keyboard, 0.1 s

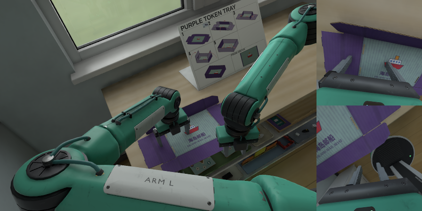R 147 605 324, 3 100 -4, 100 -3 3, 44. L -53 620 415, 0 100 0, 92 0 39, 104. Base. Camera 633, -13 72 68, 98 18 0

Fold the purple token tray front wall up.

R> a2 f6 w2
